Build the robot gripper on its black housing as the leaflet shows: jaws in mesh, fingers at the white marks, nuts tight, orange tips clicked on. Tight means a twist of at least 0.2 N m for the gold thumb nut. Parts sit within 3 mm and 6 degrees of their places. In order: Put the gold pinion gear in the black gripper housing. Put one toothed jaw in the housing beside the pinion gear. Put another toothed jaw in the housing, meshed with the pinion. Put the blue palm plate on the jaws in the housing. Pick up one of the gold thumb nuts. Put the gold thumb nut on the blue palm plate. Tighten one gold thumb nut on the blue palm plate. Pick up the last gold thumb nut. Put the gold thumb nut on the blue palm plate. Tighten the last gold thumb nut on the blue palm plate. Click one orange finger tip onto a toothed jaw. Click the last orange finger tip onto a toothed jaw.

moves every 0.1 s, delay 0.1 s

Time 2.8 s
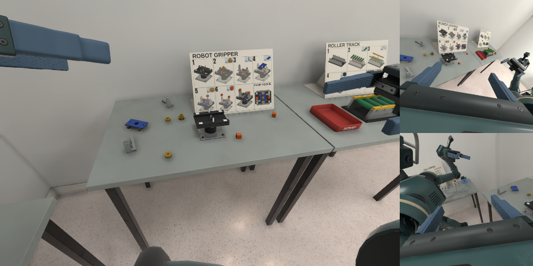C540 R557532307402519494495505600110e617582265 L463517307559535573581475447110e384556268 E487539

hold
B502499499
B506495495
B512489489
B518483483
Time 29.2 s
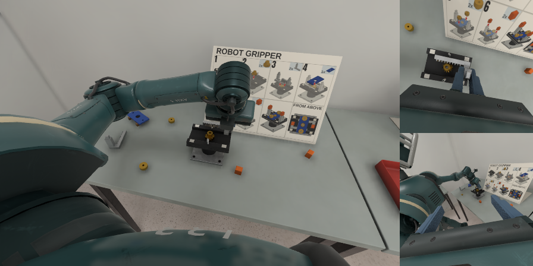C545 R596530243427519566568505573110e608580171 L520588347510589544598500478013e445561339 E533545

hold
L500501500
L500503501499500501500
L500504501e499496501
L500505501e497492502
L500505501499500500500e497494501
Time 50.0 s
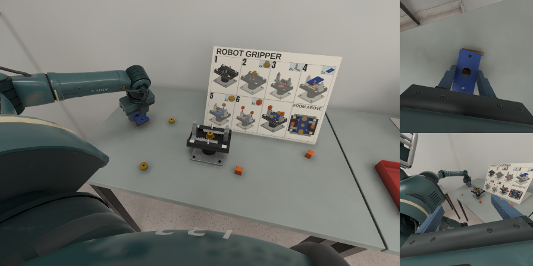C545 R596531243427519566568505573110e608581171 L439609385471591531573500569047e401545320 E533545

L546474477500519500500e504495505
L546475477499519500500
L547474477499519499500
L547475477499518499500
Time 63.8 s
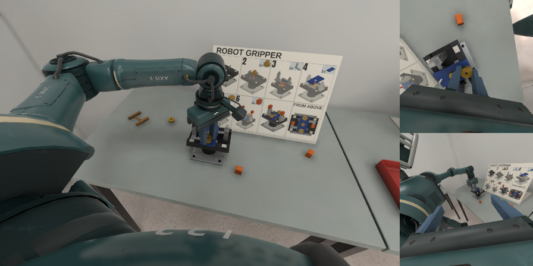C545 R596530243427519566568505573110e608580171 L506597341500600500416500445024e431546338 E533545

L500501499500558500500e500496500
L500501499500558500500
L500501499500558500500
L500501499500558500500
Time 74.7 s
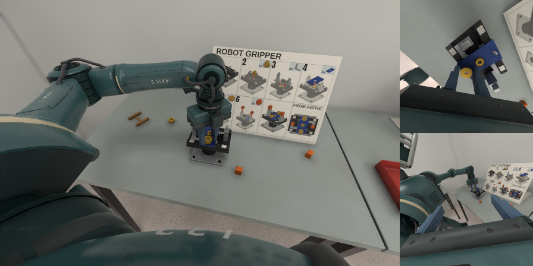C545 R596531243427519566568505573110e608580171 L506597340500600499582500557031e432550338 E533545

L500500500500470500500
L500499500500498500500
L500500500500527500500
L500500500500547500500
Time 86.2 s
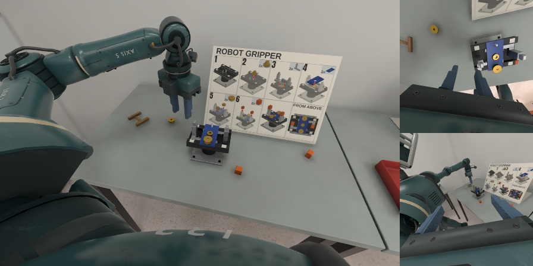C545 R596530243427519566568505573110e608580171 L484584356501600499582499442039e415543331 E533545

L469527527501482500504e486501490
L473526528501481501500e492503494
L478526529500481501500e499504499
L488527532500482500500
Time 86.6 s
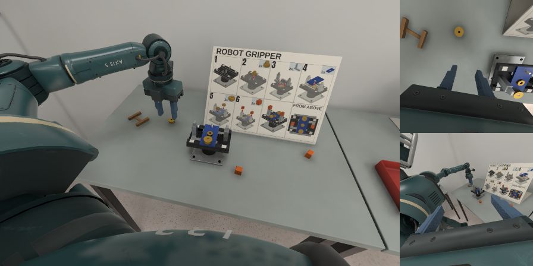C545 R596531243428519566568505573110e608581171 L472594366501600500593499463043e409544327 E533545

L497527534501483500503
L503525532501487501500
L506523527501491501500
L506518520501495500500
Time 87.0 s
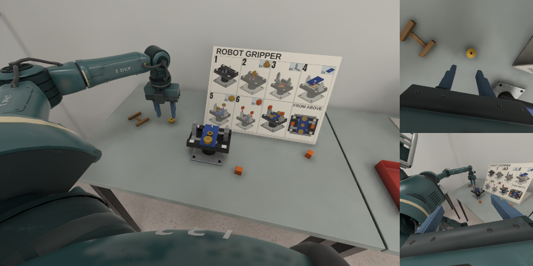C545 R596531243428519566568505573110e608581171 L468605380501600499599499488046e415547331 E533545

L504512512
L502506506
hold
hold
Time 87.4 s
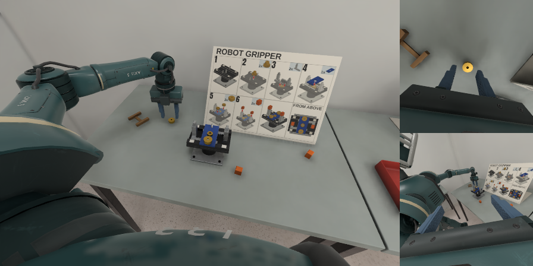C545 R596531243427519566568505573110e608581171 L470613388500600500600500495046e420550333 E533545

hold
hold
L501507501500501500497
L502514501500501500494
L502516500
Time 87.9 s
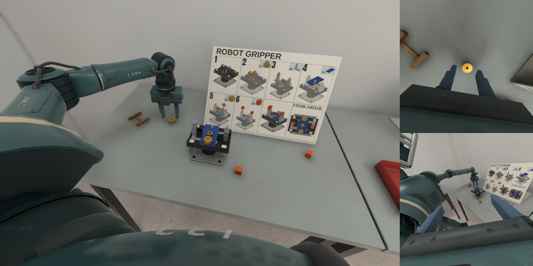C545 R596531243427519566568505573110e608581171 L470613388500600500600500494043e420550333 E533545

L501512500
L501507500500501500500
hold
L500500500
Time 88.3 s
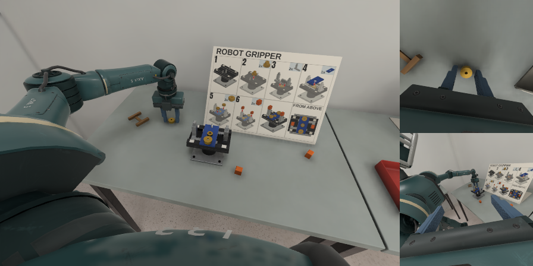C545 R596531243427519566568505573110e608581171 L470618388500600500600500494040e421552334 E533545

L499500500500500500477
hold
L500500500
hold
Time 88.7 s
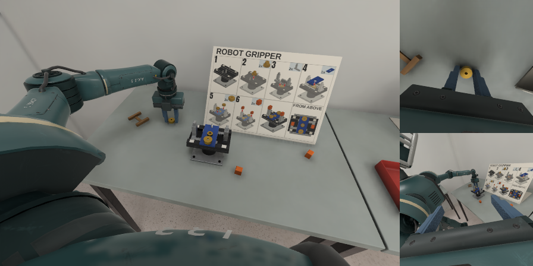C545 R596531243427519566568505573110e608581171 L470619388500600500600500493028e421552333 E533545

hold
hold
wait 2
L499486494
L500472488500499500500
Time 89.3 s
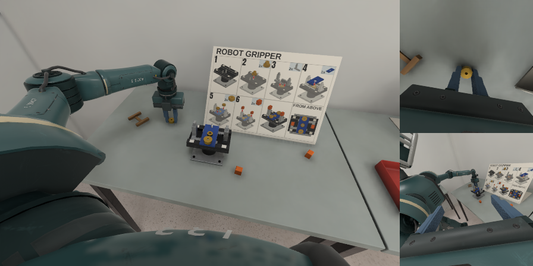C545 R596531243427519566568505573110e608581171 L470619388500600500600500493024e421552334 E533545

L509464481500494500500
L522466475500489500500
L534470473500484500500
L541475473500481500500
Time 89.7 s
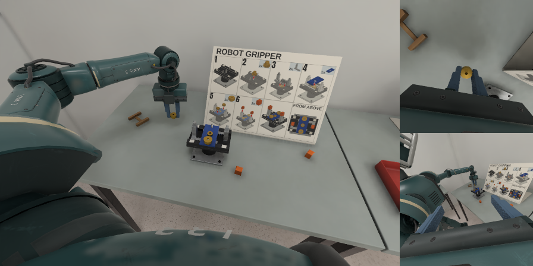C545 R596531243427519566568505573110e608581171 L476604379500600501600500504024e418548332 E533545

L544478473499480500500e521494511
L544479473499481500500e525493512
L544478472500480500500e527497511
L543479473500481500500e528498510
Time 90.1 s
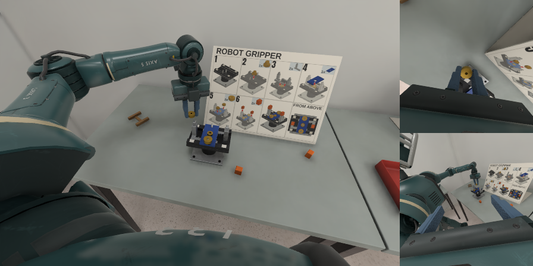C545 R596530243427519566568505573110e608580171 L494594367500600500595500532024e426546336 E533545

L538485476500483500500
L531491481500486500500
L518502489500491499500
L506510496
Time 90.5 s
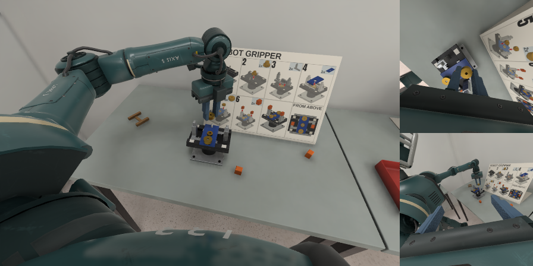C545 R596531243427519566568505573110e608580171 L509589358499600500585500553024e437545340 E533545

L500510500
hold
L500500500
hold
hold
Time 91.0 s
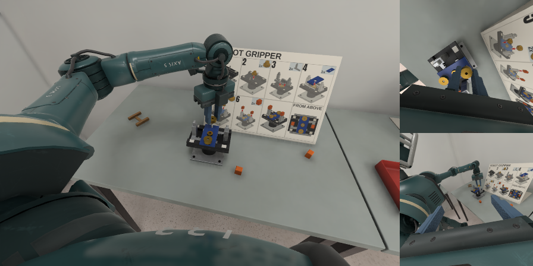C545 R596530243427519566568505573110e608580171 L510592358500600500584500554024e438546340 E533545

hold
L500501500
L500503500499500500500
L500504500
L500505500
L500505500
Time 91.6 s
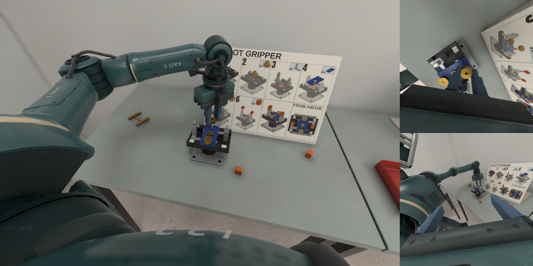C545 R596530243427519566568505573110e608580171 L510593358500600499584500554024e438547340 E533545

L499505500
L500505500
L500505500
L500505500
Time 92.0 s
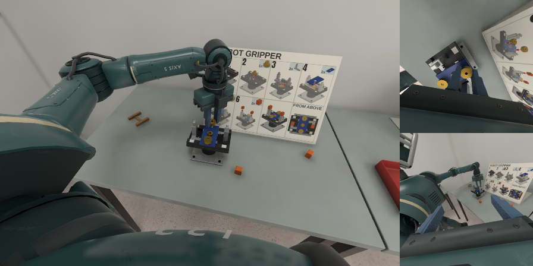C545 R596530243427519566568505573110e608580171 L509595358500600499584500554024e438548340 E533545

L500504500
L500503500
hold
hold
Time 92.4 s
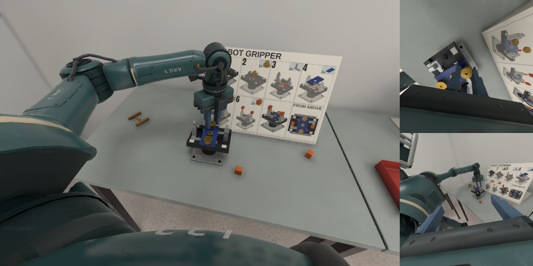C545 R596530243427519566568505573110e608580171 L510597358500600499584500554024e438548340 E533545

L500502500499523500490
L500502500499547500500
L500501500500557501500
L500501500500557501500
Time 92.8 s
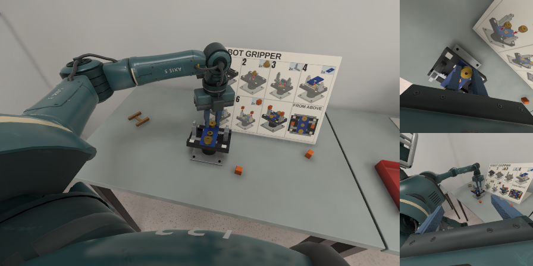C545 R596530243427519566568505573110e608580171 L510597358500600499597500524024e438548340 E533545

L499501500500558500500
L499501500500558501500
L499501500500557501500
L500501500500557500500
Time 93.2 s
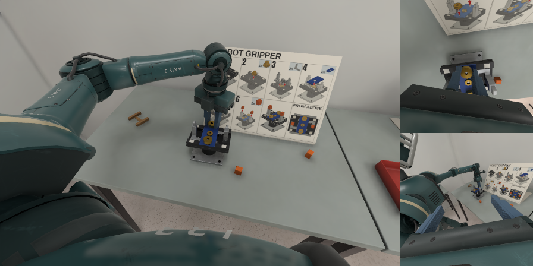C545 R596531243427519566568505573110e608580171 L510597358500600500583500444024e438548340 E533545

L499501500500557501500
L499501500500557501500e499496500
L499501500500557501500
L499501501500557501500
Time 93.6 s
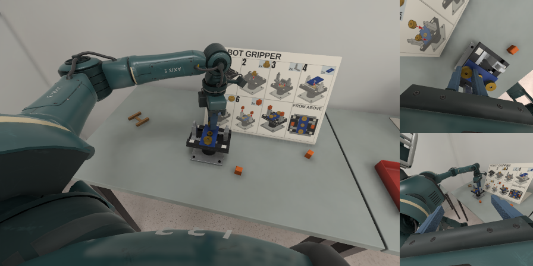C545 R596531243427519566568505573110e608581171 L510598358500600500504500400024e438547340 E533545

L499501501500557500500
L499501501500557500500
L500501501500557501500
L500501501500557501500
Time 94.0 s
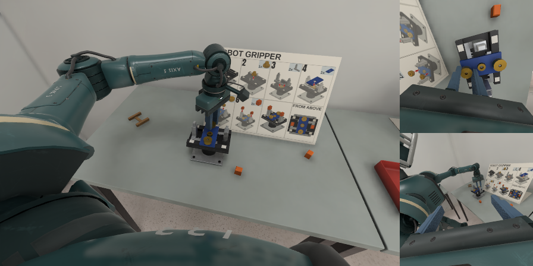C545 R596531243427519566568505573110e608581171 L510598358501600500429501430024e437547340 E533545

L500501501500557500500
L500501501500557500500
L500501501500557500500
L500501501500558500500
